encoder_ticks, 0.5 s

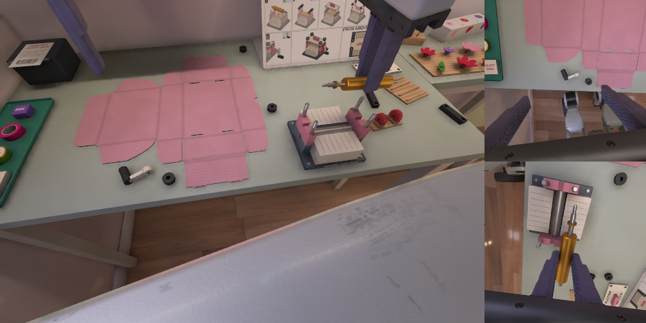R joints 127 65 -107 113 -77 109 -37, 382 -364 143, -2 -21 -98, 99 -14 1, 23. L joints 135 30 -106 91 -51 98 -122, 419 135 245, 0 0 -100, 0 -100 0, 128. Torso joints 231. Base. Head -20 57. Camera 136 -24 387, 51 -18 -84, -33 -94 0
3493,2784,827,3330,1168,3288,1630,23,3587,2385,843,3078,1464,3164,662,128,231,0,0,2048,1826,2696

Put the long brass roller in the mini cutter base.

3454,2732,803,3426,1189,3203,1798,1,3587,2386,843,3080,1464,3162,663,128,232,0,0,2048,1827,2696
